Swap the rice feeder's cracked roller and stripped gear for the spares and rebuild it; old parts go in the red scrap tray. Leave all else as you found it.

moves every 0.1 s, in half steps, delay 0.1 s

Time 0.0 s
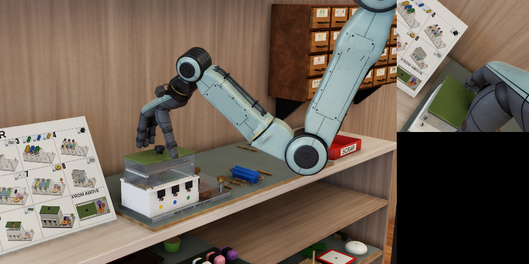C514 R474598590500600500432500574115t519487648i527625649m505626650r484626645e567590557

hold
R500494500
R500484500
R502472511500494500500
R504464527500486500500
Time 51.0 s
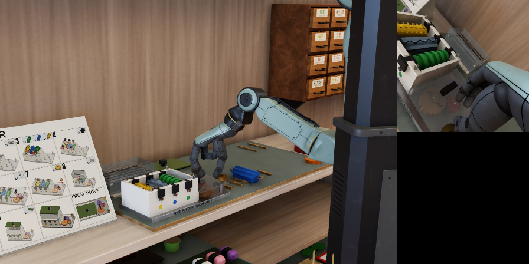C514 R509629630500600500408500540025t517536647i531580650m508581650r487549580e603596570

R512502472t503495501
R520502478t502493502
R528502488t500492502i500501500
R533502494t497491502
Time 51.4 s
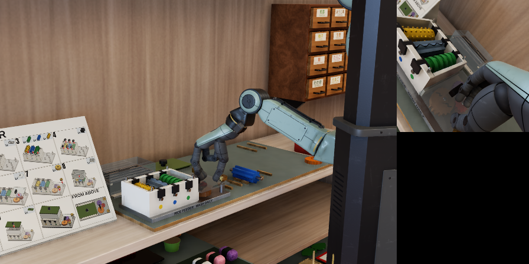C514 R512629624500600500408500540026t525535648i531580650m508581650r487549580e608595567

R538502505t495492501
R538502512t493495500
R525502510t494500499
Rt498502499
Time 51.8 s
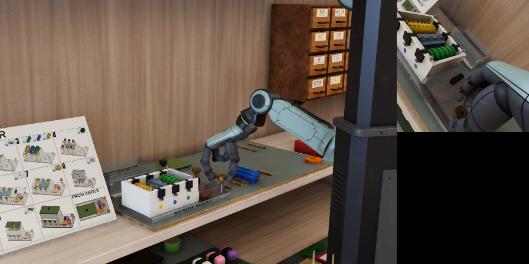C514 R519629625500600500408500540034t520527649i531581650m508581650r487549580e611595564

Rt500504500
Rt501503500
R500498500i500498500m500499500
R500496500t501504500i500494500m500495500
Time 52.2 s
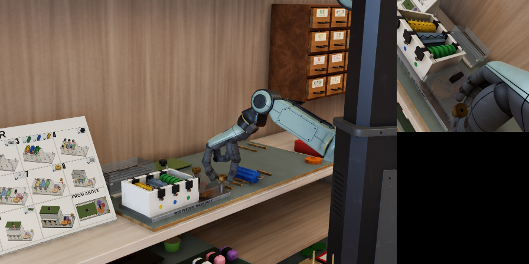C514 R519629625500600500408500540031t519531649i531581650m508580650r487549580e611595563

R500494500t500506500
R500494500t500503500i500494500m500495500
R498496499500496500500t500500499i500494500m500495500
R497500500500474500500i500494500m500495500
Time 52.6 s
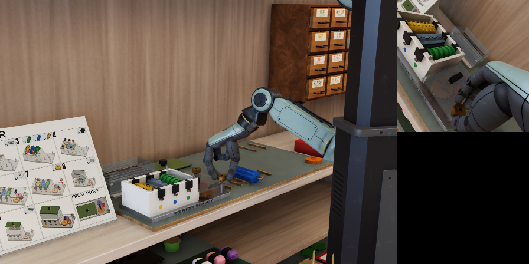C514 R519628625500600500408500539022t519533649i531574650m508575650r487549580e611595563

R499500502500452500500t500502500i500499500m499500500
R502498501500438500500t501508499i499499499m500500499r500500499
R502498501498430499500t501512498i499498499m500499499r500500496
R499498502498426499500t501513497i499495498m500496498
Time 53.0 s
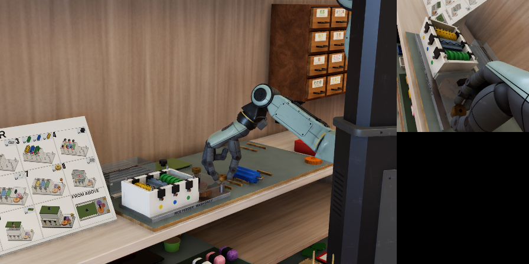C514 R519628625500600500400500495020t519534649i531573650m508574650r487549578e603596569

R499498502500424500500t501511497i499494498r500500496
R499496502500442500500i499493498m500495498r500500497
R499492502498472499500r500500497
R499490502t500511498r500500497
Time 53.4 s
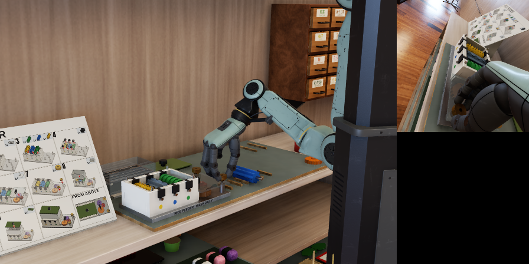C514 R519627625500600501410500456019t520535649i531572650m508573649r487549574e596596578

R499490502r500501497
R499490502t500509498i499494498m500497499r500501497
Rt500508498i499495498r500501497
hold
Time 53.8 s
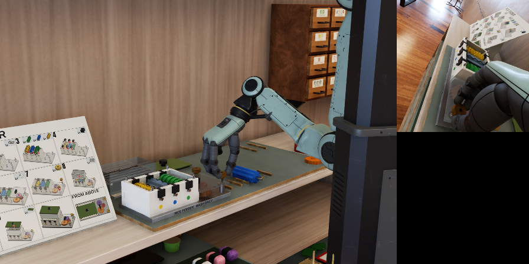C514 R519625625500600500411500455019t519535649i531572650m508573649r487550570e594596580

Ri499496499r500501498
Rr500502499
R501494498
R500482500
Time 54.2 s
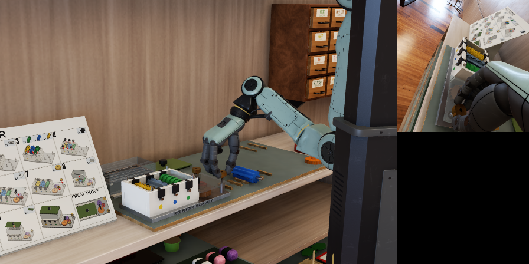C514 R519625625500600500410500455019t518535649i531572650m508573649r487551568e594596580

R499474516500504500500
R493476544500512500500t502509498i499495498
R486484573500518500500
R482494595500524500500
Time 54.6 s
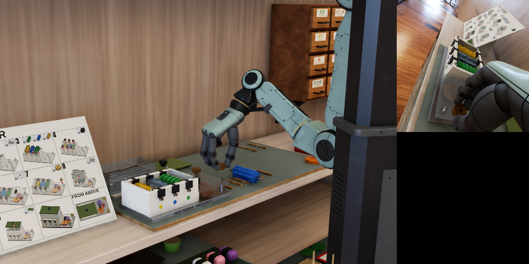C514 R518620634500600500407500463019t519535649i531572650m508573649r487552568e590595586

R483500605498526499500t502510498
R481502607500528500500t502511497i499494498m499496498
R481502607502528501500r500500499
R481504607503528500500t501511497
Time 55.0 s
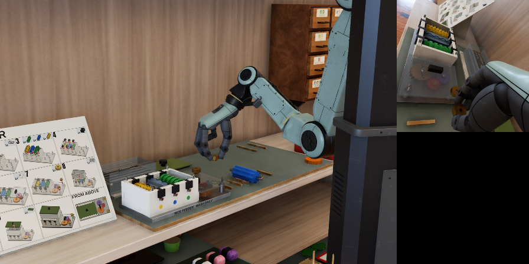C514 R513620658500600498401500483018t519535649i531572650m508573649r487552568e584591599

R483522593503524500500m500496499
R486554568502518501500
R493572541502512501500
R499570516
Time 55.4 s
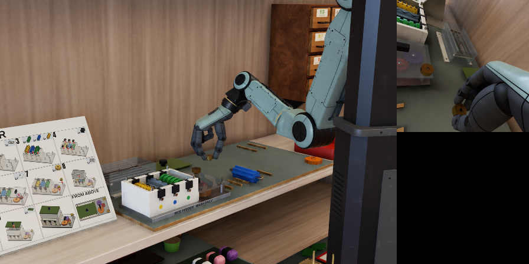C514 R510630674500600498400500497018t519535649i531572650m508573649r487552567e581589607

R500556500
R501538496503500500500
R500520497t501505499i499497499m500498499
R500508500t499500500i500499500m500499500
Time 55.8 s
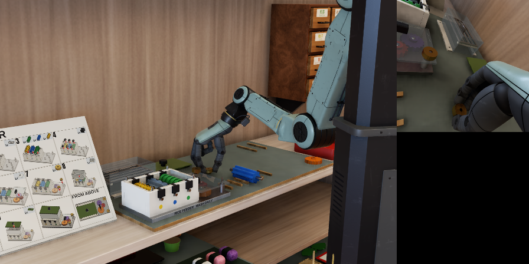C514 R511639674501600499400501498018t519535649i531572650m508573649r487552567e582589606

Rt500499500i500501500m500501500
hold
Rt501500500i500501500m500502500
Rt500499500i500501500
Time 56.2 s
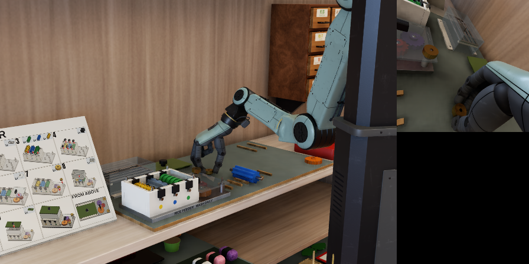C514 R511640674500600499400500498021t518533649i532574650m508574649r487552567e582589606

Rt500495500i500506500m500506500r500500501
Rt500492500i499510500m500509500r500498506
Rt501495500
Rt501499500r500499506
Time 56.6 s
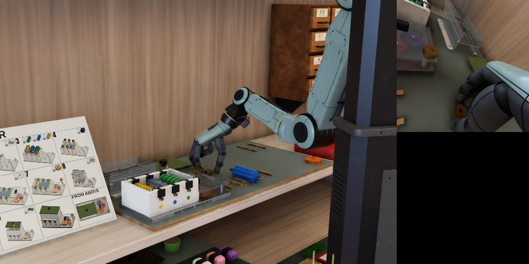C514 R511640674500600499400500498035t519528649i531581650m508582650r487550571e582589606

Rt501502500i500501500r500499506
Rr500499506
Rr500499504
hold
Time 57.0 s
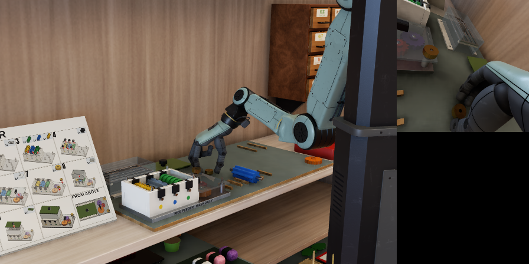C514 R511640674500600499400500498036t519529649i531584650m508584650r487549579e582589606

hold
R500488500r500500501
R500474500
R500454500
R498440499500502500500
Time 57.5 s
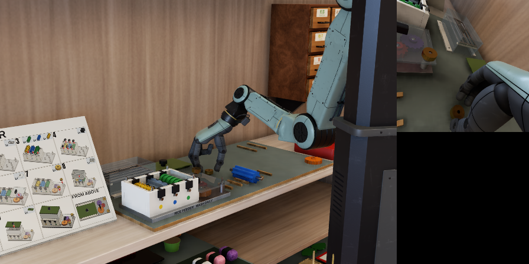C514 R511637674500600499400500497036t520529649i531584650m508584650r487549580e582589606

R496432495500510500500
R497434490500518500500
R496460485498528499500
R494486481498534499500
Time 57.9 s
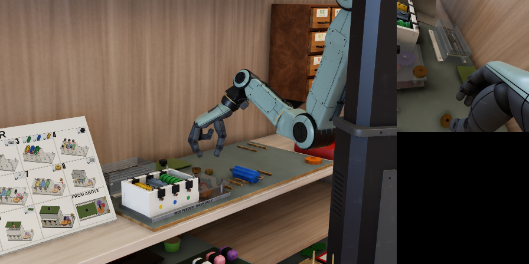C514 R510621673500600500400500508036t520529649i531584650m508584650r487549580e582590604

R492498480500536500500
R494498481500536500500
R494500481500536500500
R494500481502536501500
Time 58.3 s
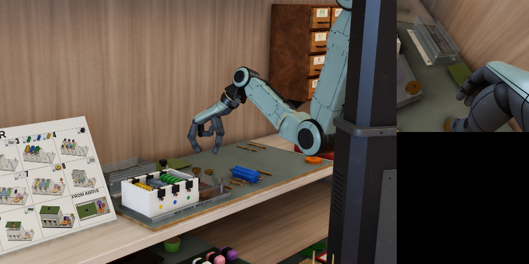C514 R508620669500600499406501535036t520529649i531584650m508584650r487549580e584592595

R492498480502536501500
R492498480500536500500
R492498480500536500500
R494498481500536500500
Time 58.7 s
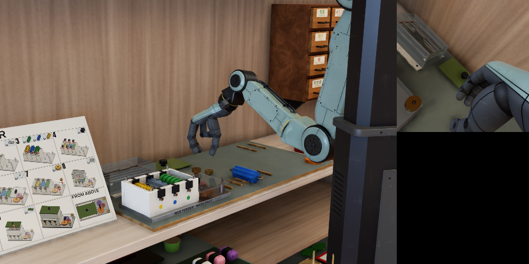C514 R507620664500600499420500560036t520529649i531584650m508584650r487549580e586594589

R494498481501536498500
R492500480501536498500
R492498480500536500500
R494498481500536500500
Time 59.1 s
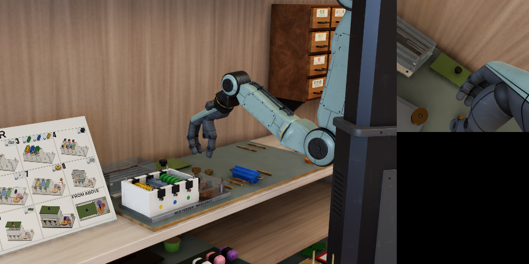C514 R505620661500600500437500578036t520529649i531584650m508584650r487549580e587594586

R494498481500536500500
R492498480500536500500
R492498480500536500500
R492498480498536499500
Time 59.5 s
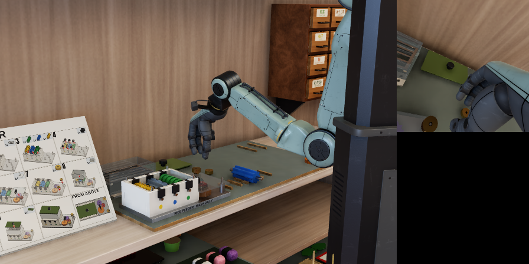C514 R504619656499600500465500594036t520529649i531584650m508584650r487549580e584594584

R492498480500536497500
R493498483501536498500
R493498483500536500500
R492498480498536499500
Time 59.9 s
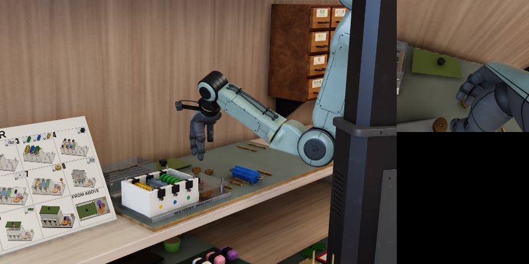C514 R502619652500600500493499600036t520529649i531584650m508584650r487549580e579593584

R492498480498534499500
R493498483500534500500
R494500484500532500500
R494500484498528499500
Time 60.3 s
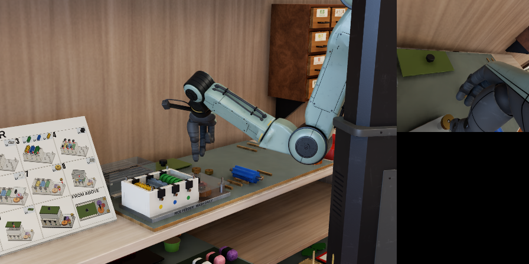C514 R501619648499600500517500599036t520529649i531584650m508584650r487549580e574592585

R497504490500520497500
R498508496500510497500
R500508497
hold
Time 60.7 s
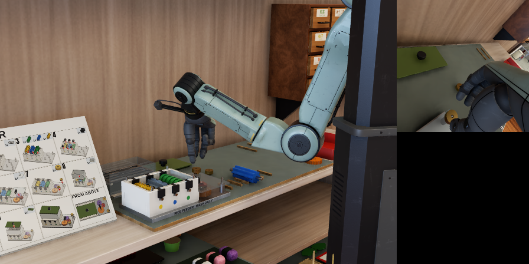C514 R500619645500600500532499595036t520529649i531584650m508584650r487549580e570591585

hold
hold
R502512501
R503524502
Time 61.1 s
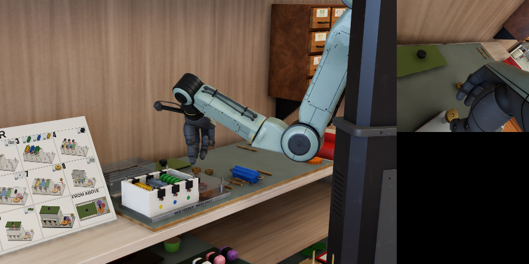C514 R500620645500600500532500595036t520529649i531584650m508584650r487549580e570591585

R502534501
R502536501t500502500i500498500m500499500
R500528500t500506500i500495500m500495500
R500516500i500495500
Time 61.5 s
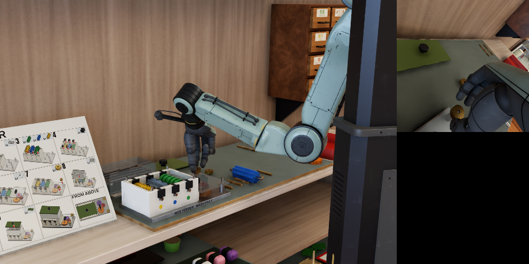C514 R500628646501600500532500595032t520531649i531582650m508582650r487549580e572592585

R501506498t500505500i500494500m500495500
Rt500505500i500494500m500495500
R500500500t500499500i500494500m500495500
Ri500494500m500495500
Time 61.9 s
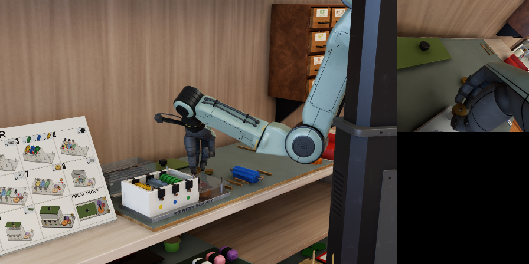C514 R500629645500600500532500595022t520535649i531575650m508576650r487549580e572592584

Ri500499499m500495500
Rt500506499i499498499m500499499r500500499
Rt500510498i499497499m500499499r500500497
Rr500500496
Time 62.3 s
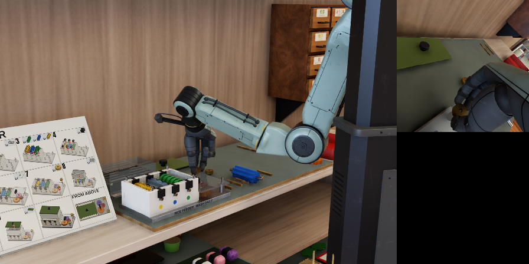C514 R501629646500600500532500595020t520534649i531573650m508574650r487549579e572592584

Ri499496499m500497499
Ri499495498r500500497
R502500501500494500500r500500497
R502500501500468500500t501508498r500500497
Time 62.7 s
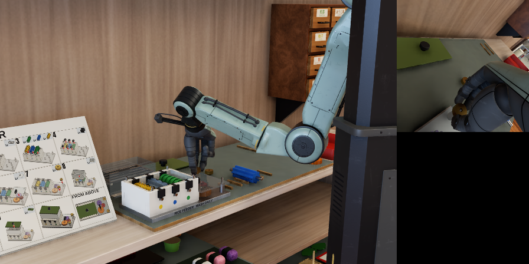C514 R500629645501600500530500595019t520535649i531573650m508574650r487549574e573592584

R500500500499440502500t500509498r500500497
R500500500499428502500r500501497
R502500501502426501500t500510498i499495499m500496499r500501497
R500500500502428501500t500511497m500496498r500501497
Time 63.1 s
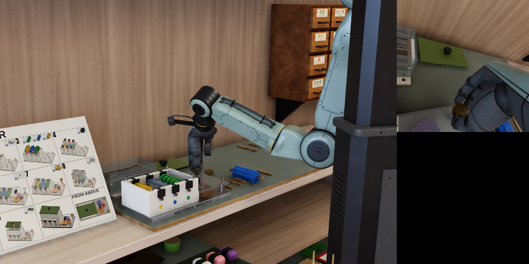C514 R500629645501600499487501599019t520535649i531573650m508574650r487549571e582594582

R500500500499432502500
R502500501499436502500r500501498
R502500501500438503500
R502500501500440503500
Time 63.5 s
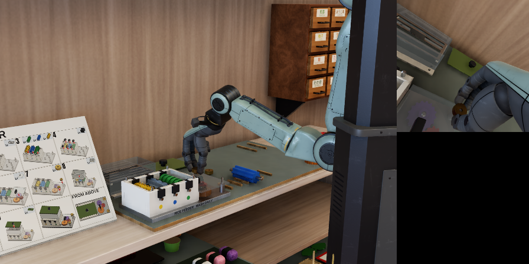C514 R500629645501600500440501580018t520536649i530573650m508574649r487551568e591595579

R502500501500440500500
R502500501500440500500t500509498r500501500
R502500501499458502500t500504499i500497499m500498499
R502500501499484502500t500499500i500500499m499500500r500499500
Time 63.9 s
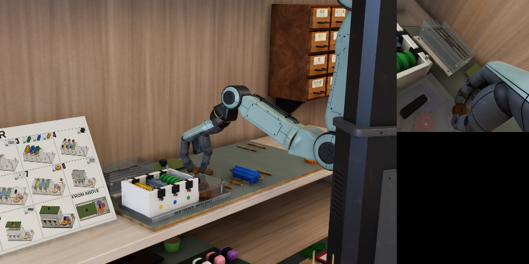C514 R500629645500600500412500547019t520536649i531573650m508574649r487551568e592595580

R500500500500496500500i500501500m500501500r500499500
Rt499499500m500501500
Ri500501500m501501500
Rt500498500i500502500m500502500
Rt500495500i499505500m500505500
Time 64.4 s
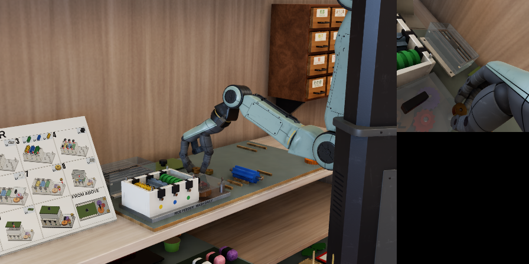C514 R500629645500600500410500543022t520534649i531575650m508576650r487551568e591595581

hold
Rt500499500i500504500r500499505
Rr500498507
R496498512500504500500r500498508
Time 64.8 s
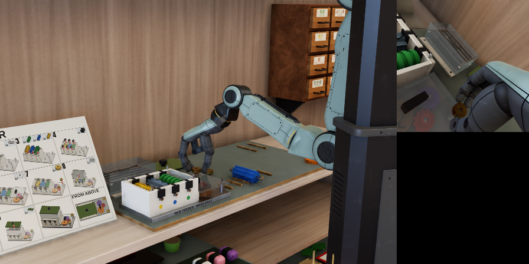C514 R501629645500600500410500543031t520530649i530580650m508580650r487550569e591595581

R492498529500510500500r500499507
R487498532500510500500
R480500528t499503499
R473498518t500505499
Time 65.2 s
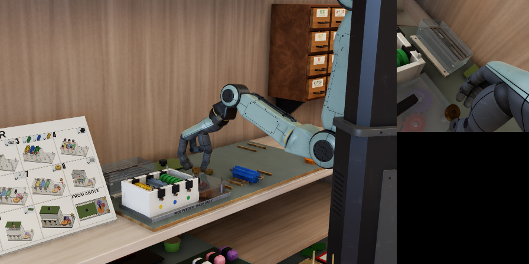C514 R499629650500600500412500548034t519528649i531581650m508580650r487548578e589595584

R468498507t501507499
R469498495t503508499
R474500484t506508499
R481500475t507505500
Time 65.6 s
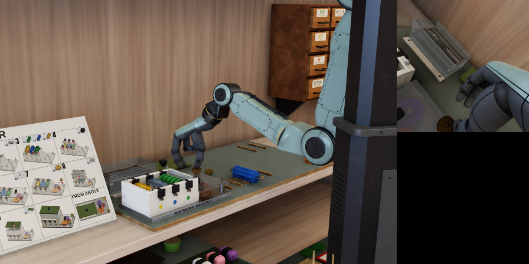C514 R494629653500600500412500548031t514531648i531581650m508580650r487548579e584594587

R490502469t508500501
R503502468t507496501
R515502471t505494502
R524504480t502492502
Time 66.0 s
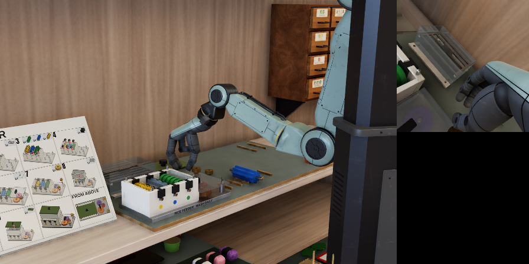C514 R491628647500600500412500548022t523540647i531581650m508580650r487548579e586594584

R528504488t499490502
R530504499t496489502
R528502512t494490501
R520500524t492493501
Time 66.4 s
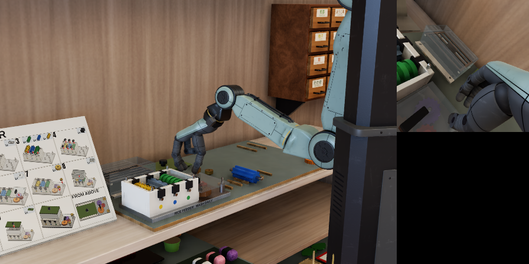C514 R496628644500600500412500548029t527533649i531581650m508580650r487548579e589595582

R511500530t491498500
R499502529t492502499
R487502525t495505499
R479500517t498505499
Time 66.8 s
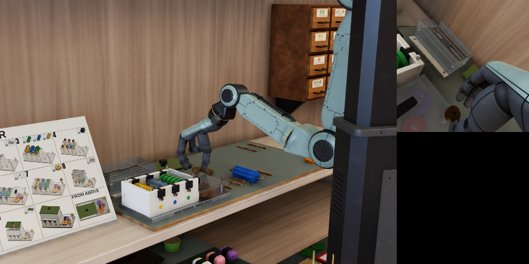C514 R499629650500600500412500548037t517525650i531581650m508580650r487548579e588595584

R473498508t501507499
R473498496t503506499
R476500486t505506499
R480500476t507505500
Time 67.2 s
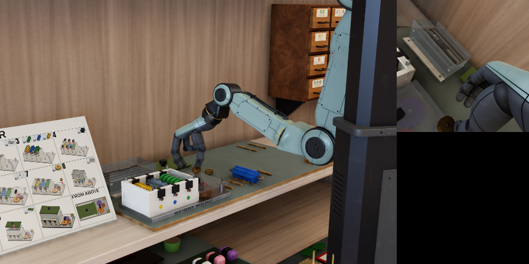C514 R494629652500600500412500548033t513529648i531581650m508580650r487548579e584594587

R490500469t509502501
R504502466t509498501
R516504470t508494502
R525504478t505492502
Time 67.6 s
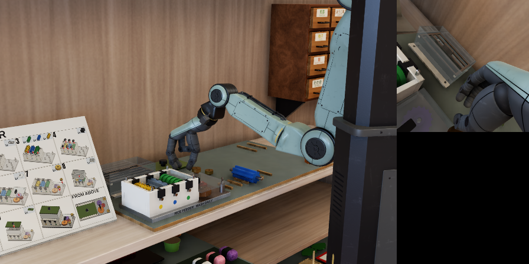C514 R491628647500600501412500548022t519540647i531581650m508580650r487548579e585594585

R530504489t501489502
R530504502t497489502
R528502512t495490502
R521502522t493493501
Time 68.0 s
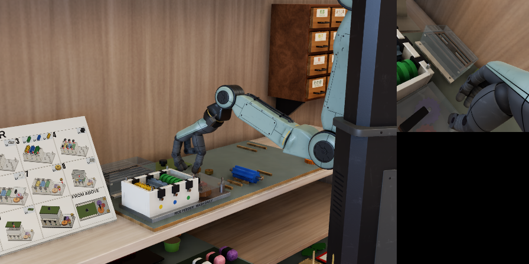C514 R496628645500600500412500548031t527531649i531581650m508580650r487548579e590595582

R512502528t492498500
R499500529t492502499
R489500526t493505499
R479500519t497507499
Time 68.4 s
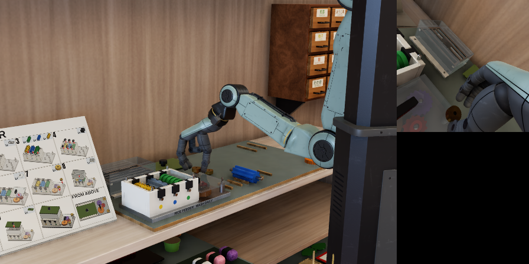C514 R498629651500600500412500548038t518524650i531581650m508580650r487548579e587595585

R473500508t500508499
R473498496t502507499
R476500486t505507499
R481500475t507506499
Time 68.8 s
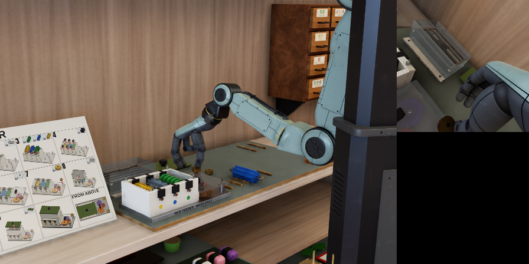C514 R494629652500600500412500548033t512529648i531581650m508580650r487548579e584594587

R490502469t509503500
R503502468t509498501
R516502470t508494502
R525504478t505492502
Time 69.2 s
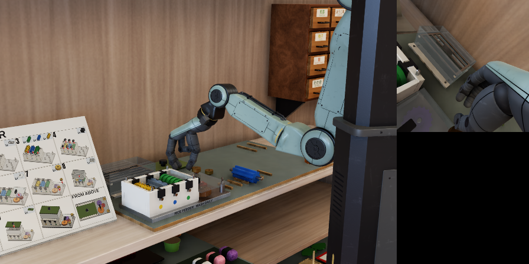C514 R491628647500600500412500548022t521540646i531581650m508580650r487548579e586594584

R531504490t501490503
R532504500t498489503
R528504512t495490502
R521502522t493493501
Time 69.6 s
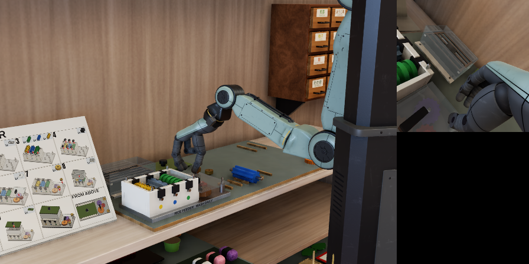C514 R496628644500600500412500548028t527533649i531581650m508580650r487548579e589595582

R512502528t491497500
R501500530t492501499
R488500528t493505499
R477500518t497507499
